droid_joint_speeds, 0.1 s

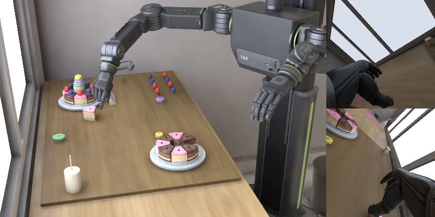R joints 90 66 -103 89 92 -37 -15, 588 -340 99, 11 -9 -99, 82 57 4, 40, tips 12 4 105, 13 75 105, 5 37 63, -9 34 55, -18 33 50. L joints 95 80 -84 121 51 -59 55, 543 330 272, 37 2 -93, -93 -5 -37, 60, tips 13 -3 105, 17 -76 105, 4 -75 105, -10 -76 102, -23 -77 91. Torso joints 683. Base. Camera 1438 951 803, -60 -68 -43, -74 67 -1

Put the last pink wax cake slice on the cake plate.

[0.04, 0.00, -0.12, -0.33, -0.13, -0.02, 0.11, 0.51, 0.000, 0.000, 0.000, 0.000, 0.000, 0.000, 0.000, 0.000, 0.000, 0.000, 0.000, 0.000, 0.000, 0.000, 0.000, 0.01, -0.01, 0.01, -0.01, 0.02, -0.01, -0.02, 0.26, 0.000, 0.000, 0.000, 0.000, 0.000, 0.000, 0.000, 0.000, 0.000, 0.000, 0.000, 0.000, 0.000, 0.000, 0.000, -0.008, 0.000, 0.000, 0.00]
